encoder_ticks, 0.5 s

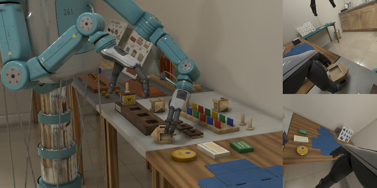R joints 9 8 -10 125 1 -93 12, 427 -201 242, 0 0 -100, 100 0 0, 96, tips 15 -12 123, 21 106 124, 4 106 125. L joints 48 18 -76 50 105 -48 -53, 434 67 56, -31 -13 -94, -41 91 0, 67, tips 15 -6 125, 21 -88 126, 4 -87 125. Torso joints 438. Base. Camera 1069 -1372 553, -44 87 -23, 89 45 -3
2148,2134,1937,3468,2064,988,2188,96,15,-12,123,21,106,124,4,106,125,2598,2256,1183,2612,3239,1505,1441,67,15,-6,125,21,-88,126,4,-87,125,438,0,0,2048

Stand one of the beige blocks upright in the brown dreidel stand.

2148,2134,1937,3468,2064,988,2188,96,15,-12,123,21,106,124,4,106,125,2570,2217,1201,2541,3246,1512,1383,52,15,-13,125,21,-80,126,4,-78,125,438,0,0,2048
